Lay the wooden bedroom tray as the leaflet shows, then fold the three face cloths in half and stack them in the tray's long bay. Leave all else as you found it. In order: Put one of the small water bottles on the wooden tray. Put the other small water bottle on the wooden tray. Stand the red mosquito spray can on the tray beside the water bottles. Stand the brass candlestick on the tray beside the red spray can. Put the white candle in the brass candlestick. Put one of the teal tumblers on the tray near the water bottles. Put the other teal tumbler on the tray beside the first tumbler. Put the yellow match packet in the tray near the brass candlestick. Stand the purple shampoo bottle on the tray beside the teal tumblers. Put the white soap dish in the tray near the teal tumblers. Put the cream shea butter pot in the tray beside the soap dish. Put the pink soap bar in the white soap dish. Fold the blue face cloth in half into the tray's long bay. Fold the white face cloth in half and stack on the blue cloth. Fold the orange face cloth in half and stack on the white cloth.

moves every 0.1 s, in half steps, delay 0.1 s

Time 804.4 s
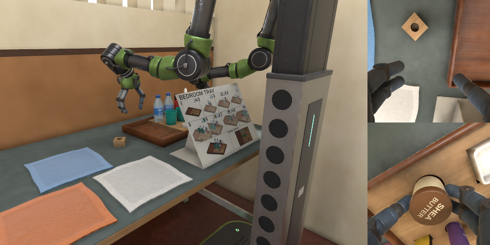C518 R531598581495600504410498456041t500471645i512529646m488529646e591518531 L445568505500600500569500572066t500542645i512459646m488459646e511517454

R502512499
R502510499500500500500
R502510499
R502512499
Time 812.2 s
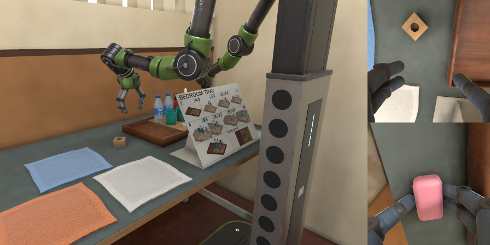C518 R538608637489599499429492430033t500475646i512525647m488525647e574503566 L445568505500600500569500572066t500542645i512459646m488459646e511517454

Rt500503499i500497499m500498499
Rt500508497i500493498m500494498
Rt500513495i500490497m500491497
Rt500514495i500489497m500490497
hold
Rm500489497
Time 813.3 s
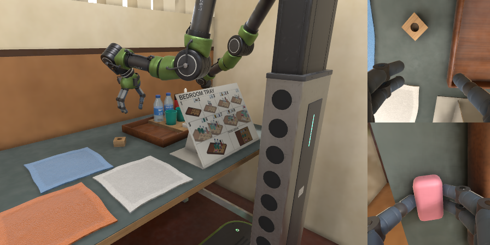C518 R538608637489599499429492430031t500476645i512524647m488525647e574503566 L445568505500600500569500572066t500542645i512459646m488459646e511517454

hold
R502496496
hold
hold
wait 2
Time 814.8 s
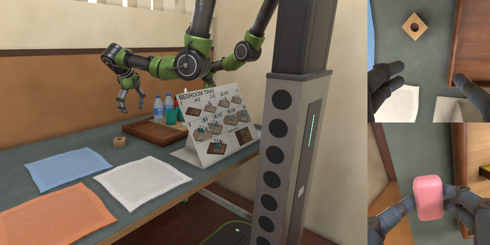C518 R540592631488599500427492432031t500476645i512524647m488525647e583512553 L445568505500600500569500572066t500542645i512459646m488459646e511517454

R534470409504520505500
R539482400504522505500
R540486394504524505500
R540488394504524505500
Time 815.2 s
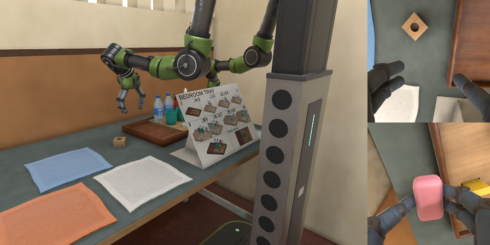C518 R545590618487599504421492440031t500476645i512524647m488525647e592517539 L445568505500600500569500572066t500542645i512459646m488459646e511517454

R534490394504524505500
R522492398502526506500
R508494403502530506500
R491494411502534509500
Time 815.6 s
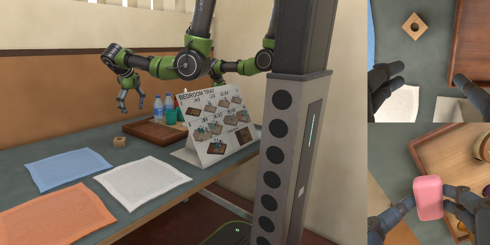C518 R549588602484598508413490451031t500476645i512524647m488525647e601519528 L445568505500600500569500572066t500542645i512459646m488459646e511517454

R478496417503538510500
R465498420503542510500
R458498421503542510500
R453498422503544510500
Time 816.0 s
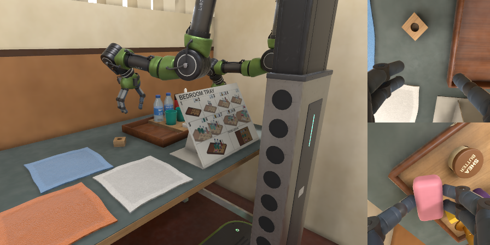C518 R543588589481597514405486473031t500476645i512524647m488525647e605519524 L445568505500600500569500572066t500542645i512459646m488459646e511517454

R452500423503544513500
R450500424503544513500
R450502427502544512500
R451502434500544510500
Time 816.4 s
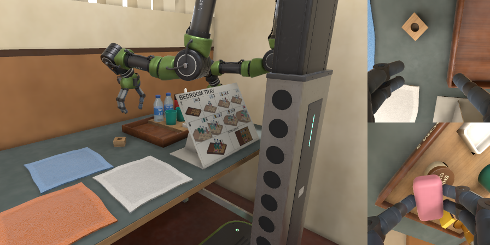C518 R536588579480596520402481492031t500476645i512524647m488524647e605519524 L445568505500600500569500572066t500542645i512459646m488459646e511517454

R453504443498544507500
R456504453495544507500
R458506459493544504500
R461506465490544503500
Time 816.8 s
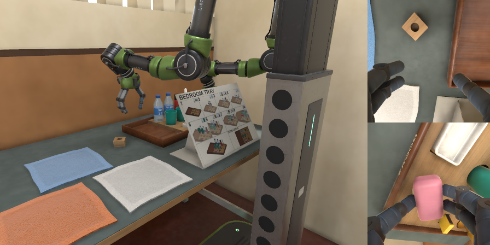C518 R528589570482595524404477518031t500476645i512524647m488524647e601519526 L445568505500600500569500572066t500542645i512459646m488459646e511517454

R462506467490544503500
R462506469490544503500
R460508471490544503500
R461508472490544503500
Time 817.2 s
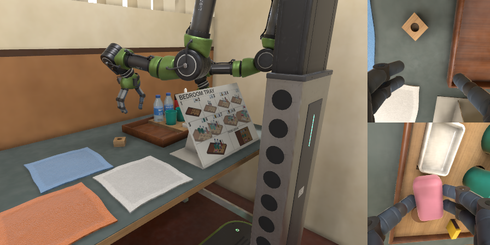C518 R523590566486596523410477538031t500476645i512524647m488524647e594518528 L445568505500600500569500572066t500542645i512459646m488459646e511517454

R463508474490544503500
R461510472488542502500
R457514470487538500500
R459520469486528496500
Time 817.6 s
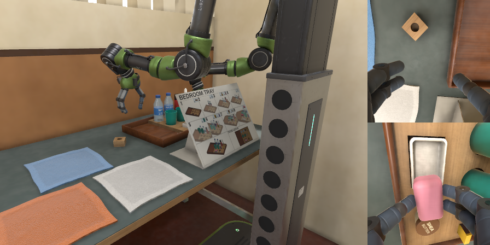C518 R517592562490597520422479559031t500476645i512524647m488524647e588517531 L445568505500600500569500572066t500542645i512459646m488459646e511517454

R463524474485516494500
R475520479488506495500
hold
hold
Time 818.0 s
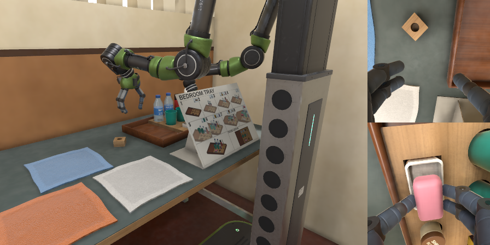C518 R512596558494599515426486565031t500476645i512524647m488524647e581515533 L445568505500600500569500572066t500542645i512459646m488459646e511517454

hold
hold
hold
hold
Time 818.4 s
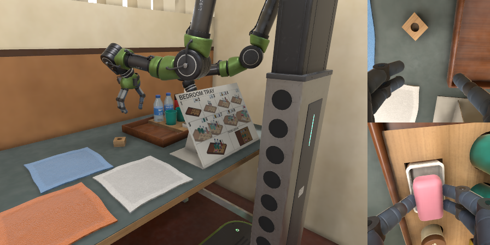C518 R511596558494599514425486565031t500476645i512524647m488524647e580515533 L445568505500600500569500572066t500542645i512459646m488459646e511517454

hold
R501500502
hold
R501500502
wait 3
R503502500499500498500t500512497
R501506502497500497500
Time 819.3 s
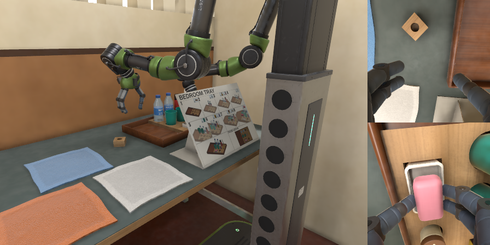C518 R511596558494599514425486565031t500476645i512524647m488524647e580515533 L445568505500600500569500572066t500542645i512459646m488459646e511517454

R500508500496500495500
R500508500495500494500
R500508500495502494500
R501508502495502494500
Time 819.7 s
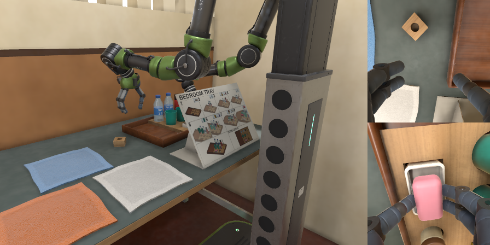C518 R511598559497599512425490565031t500476645i512524646m488524646e577514534 L445568505500600500569500572066t500542645i512459646m488459646e511517454

R501508502
R503508500
R502508499
R503498500
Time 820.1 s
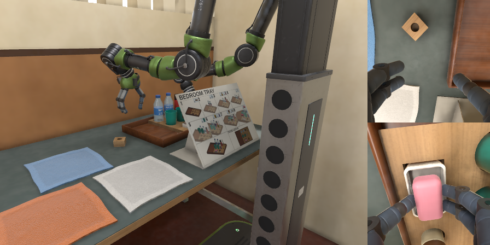C518 R511599559499599510425492566031t500476645i512524646m488524646e575513535 L445568505500600500569500572066t500542645i512459646m488459646e511517454

hold
hold
R502498499
hold
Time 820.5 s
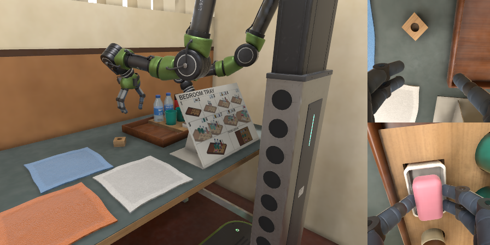C518 R511598559499599510425492566031t500476645i512524646m488524646e575514535 L445568505500600500569500572066t500542645i512459646m488459646e511517454

hold
Rt500510497i500491498m500491497
Rt500504499i500497499m500497499
Rt500499500i500501500m500501500
Rt500498500i500502500m500502500
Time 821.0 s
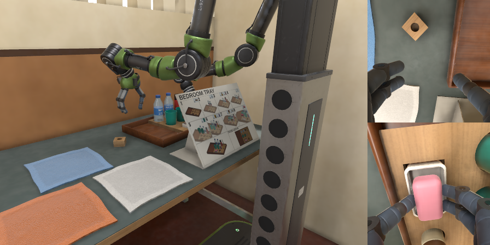C518 R511598559499599510425492566034t500475645i512525647m488525646e575514535 L445568505500600500569500572066t500542645i512459646m488459646e511517454

Rt500497500i500503500m500503500
Rt500496500i500504500m500504500
Rt500495500i500504500m500504500
hold
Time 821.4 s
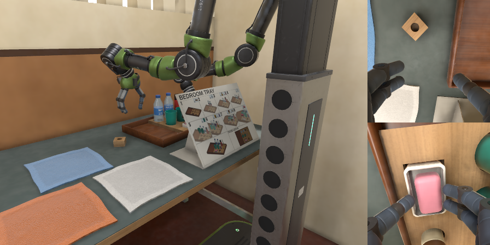C518 R511598559499599510425492566042t500470645i512529647m488529647e575514535 L445568505500600500569500572066t500542645i512459646m488459646e511517454

hold
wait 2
R503492500
R503484500
R503474500
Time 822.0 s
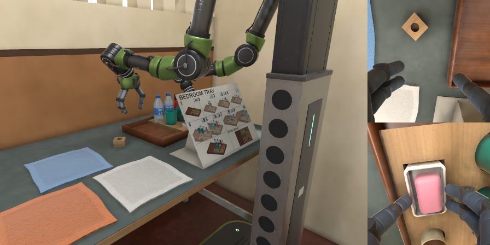C518 R511598559499599510425492566044t500469645i512530647m488530647e575514535 L445568505500600500569500572066t500542645i512459646m488459646e511517454

R502470499
R502476499
hold
hold
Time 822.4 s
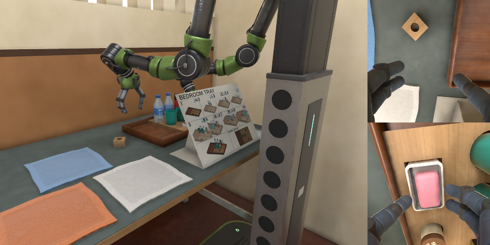C518 R511594559499599510425492566044t500469645i512530647m488530647e577514535 L445568505500600500569500572066t500542645i512459646m488459646e511517454

hold
hold
R499494498500508503500t500495500i500506500m500505500
R496488495497516505500
R494480492492528506500i500505500m500505500
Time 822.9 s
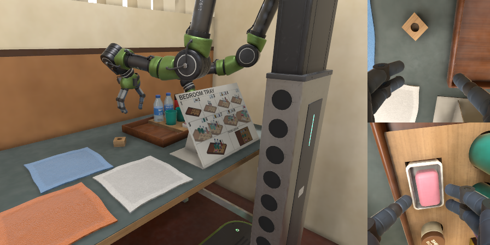C518 R511594559498599510426492567048t500467645i512532647m488532647e577514535 L445568505500600500569500572066t500542645i512459646m488459646e511517454

R491472489489536506500
R487468487488542507500t500499500
R486462486488546507500
R486460486487548506500
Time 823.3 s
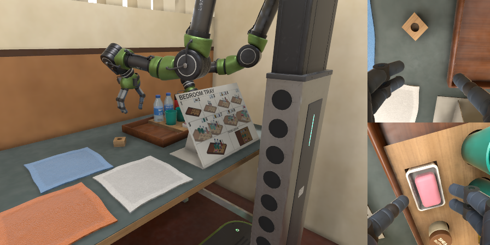C518 R509589557496600505443494582055t500464645i512535647m488535646e579515535 L445568505500600500569500572066t500542645i512459646m488459646e511517454

R489458486487548503500
R491458489489548499500
R494460492492548496500
R497464497496548493500
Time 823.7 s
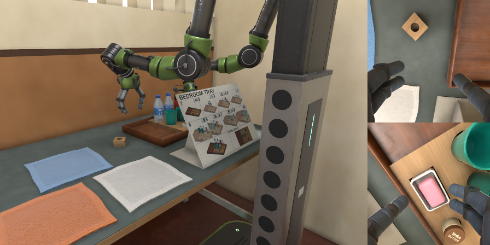C518 R507584555496600501463498593055t500464645i512535647m488535646e581515535 L445568505500600500569500572066t500542645i512459646m488459646e511517454

R500466503501546489500
R501470507505546488500
R499472511508546488500
R495474509509548490500
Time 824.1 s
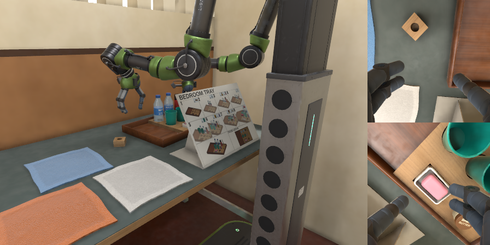C518 R506578556503600502490498599055t500464645i512535647m488535646e581515535 L445568505500600500569500572066t500542645i512459646m488459646e511517454

R489476509509548492500
R483476504508548494500
R476478502507548496500
R469478500507548499500
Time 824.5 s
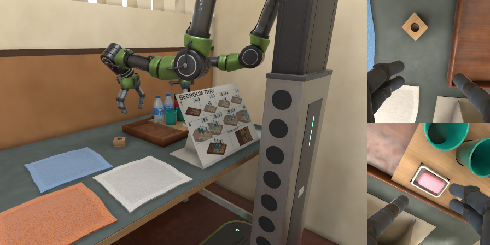C518 R505575557507600505512494599055t500464645i512535647m488535646e581515535 L445568505500600500569500572066t500542645i512459646m488459646e511517454

R463478497507550502500
R460476492504550505500
R457476489502550506500
R452476486499548508500
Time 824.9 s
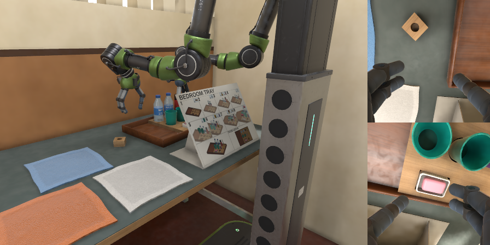C518 R498571556508599506540491591055t500464645i512535647m488535646e580515535 L445568505500600500569500572066t500542645i512459646m488459646e511517454

R446476482499548511500
R442476478497548513500
R441474473495546512500
R448476475495538512500
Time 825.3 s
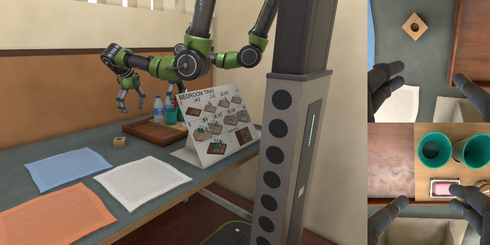C518 R489568553504600503562495578055t500464645i512535647m488535646e579515534 L445568505500600500569500572066t500542645i512459646m488459646e511517454

R457480479493530511500
R473488486
R485492492497510505500
hold
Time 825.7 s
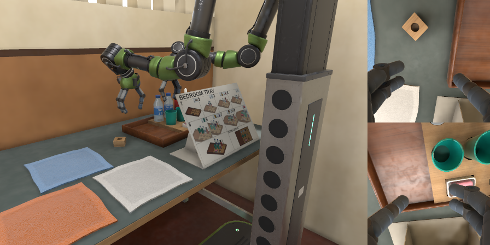C518 R483566551500600500572499570055t500464645i512535647m488535646e577514534 L445568505500600500569500572066t500542645i512459646m488459646e511517454

hold
hold
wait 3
R506500501
hold
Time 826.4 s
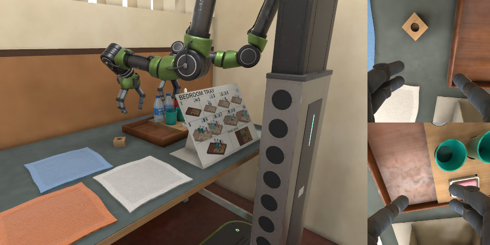C518 R483566550499600500572501569055t500464645i512535647m488535646e578515534 L445568505500600500569500572066t500542645i512459646m488459646e511517454

hold
hold
hold
B500502500
B500506501
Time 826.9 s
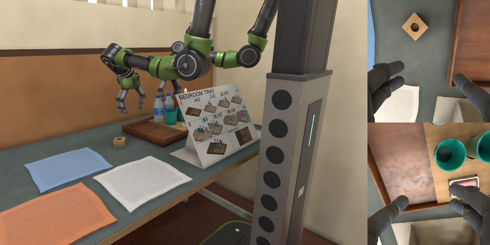C518 R483566550499600500572501569055t500464645i512535647m488535646e578515533 L445568505500600500569500572066t500542645i512459646m488459646e511517454

R502498499 B500514501
B500522502
B501529503
R496498493502500499500 B501536504
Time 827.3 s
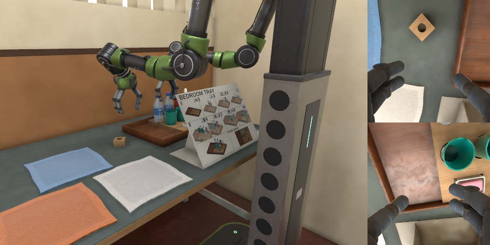C518 R476565543499600500572501569055t500464645i512535647m488535646e572515528 L438568497500600500569500573066t500542645i512459646m488459646e505517448

B501542504
B500548505
B500553505
B500558506
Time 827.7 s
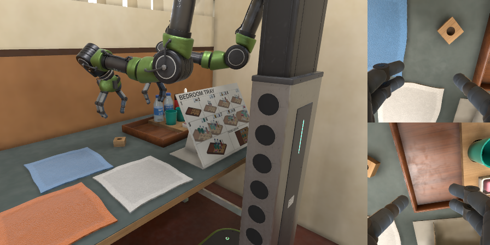C518 R462566529500600500571500570055t500464645i512535647m488535646e557515514 L425568483500600500568500573066t500542645i512459646m488459646e491517434

B501561506
B501563506
R499500498 B501566506
B501567507
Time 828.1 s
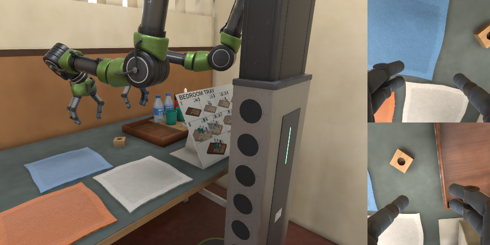C518 R439566506500600500570500572055t500464645i512535647m488535646e537515496 L403568459500600500566500575066t500542645i512459646m488459646e473517414

B501568507
B501567507
B500565506
B500562506
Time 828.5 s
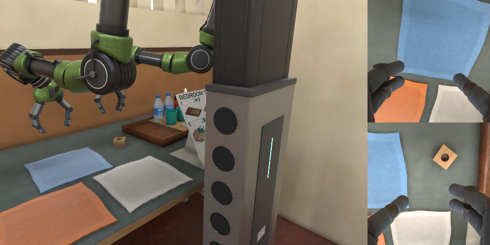C518 R421566487500600500568500573055t500464645i512535647m488535646e516515475 L385568439500600500565500576066t500542645i512459646m488459646e454517392

B500560506
B501556506
B501551505
B501546505
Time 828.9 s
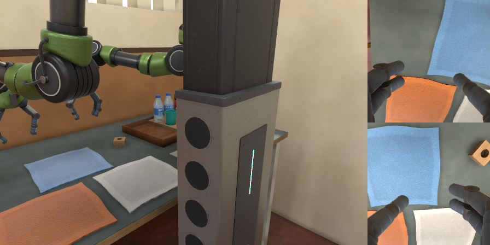C518 R404566467500600500567500574055t500464645i512535647m488535646e499515458 L369568419500600500564500577066t500542645i512459646m488459646e438517374

B500540504
B500534503
B500527502
B501520502
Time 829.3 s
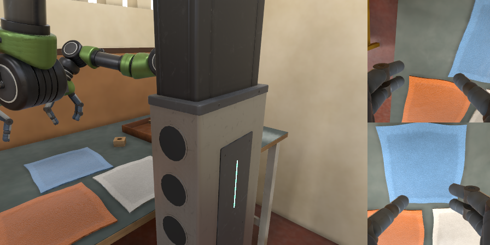C518 R393566455500600500567500575055t500464645i512535647m488535646e489515447 L359568407500600500563500578066t500542645i512459646m488459646e429517362

B501511502
hold
hold
hold
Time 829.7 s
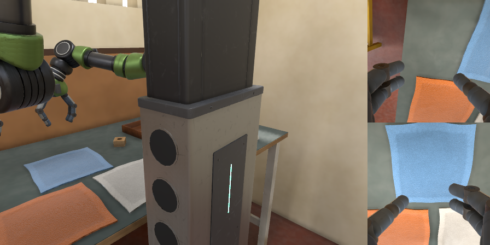C518 R391566453500600500566500575055t500464645i512535647m488535646e487515445 L357568405500600500563500578066t500542645i512459646m488459646e427517360

hold
hold
hold
hold
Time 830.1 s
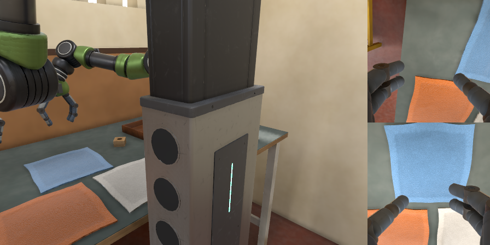C518 R391566453500600500566500575055t500464645i512535647m488535646e487515445 L357568405500600500563500578066t500542645i512459646m488459646e427517360

hold
hold
hold
R503504501 L503504501
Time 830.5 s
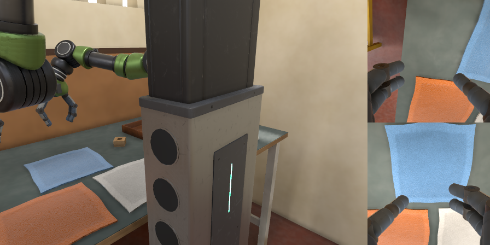C518 R391566453500600500566500575055t500464645i512535647m488535646e487515445 L357568405500600500563500578066t500542645i512459646m488459646e427517360

R502518499e498518501 L502518499e498518501
R502536499e498536501 L502536499e498536501
R502550499e498552501 L502550499e498552501
R503552501e498558501 L503552501e498558501
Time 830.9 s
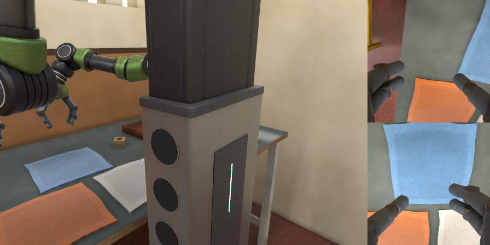C518 R391570453500600500566500575055t500464645i512535647m488535646e486519445 L357573405500600500563500578066t500542645i512459646m488459646e427521360

R503542501e498548501 L503542501e498548501
hold
hold
hold
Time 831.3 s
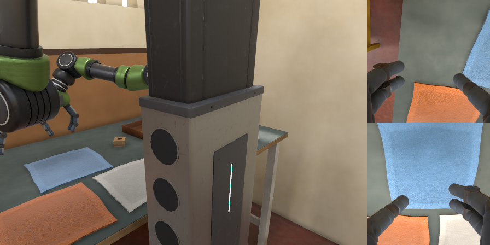C518 R391575453500600500566500575055t500464645i512535647m488535646e487525445 L357578405500600500563500578066t500542645i512459646m488459646e427527360

hold
hold
hold
R497506507 L517504510t500495500i500505500m500505500
R492516513500502500500 L535510522500502500500
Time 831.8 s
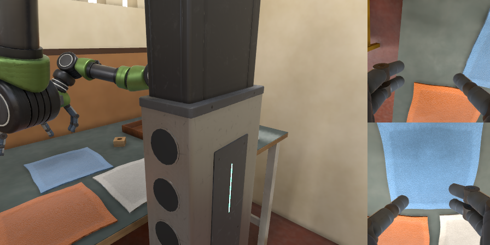C518 R391576453500600500566500575055t500464645i512535647m488535646e486525445 L357578405500600500563500578065t500542645i512460646m488460646e427528360

R483526521500504500500 L559520539500504500500t500495500i500505500
R479536526 L577526551500506500500t500497500
R476540532500506500500 L588530561500506500500
R473542535 L595532563500508500500t500497500i500503500m500503500
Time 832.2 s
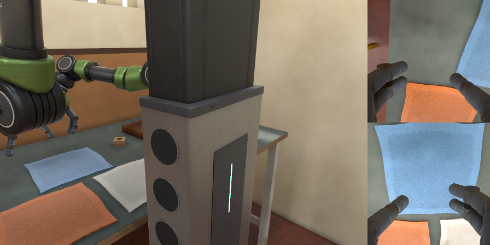C518 R388580456500600500567500574055t500464645i512535647m488535646e483523447 L365581410500600500564500577056t500537645i512464647m488464646e432528359

R472544537500506500500 L596532565t500499500i500501500m500501500
R472544537 L596534565502508499500
R472544537501506502500 L596534565t500501500i500499500
R471544535501506502500 L595534563502508499500
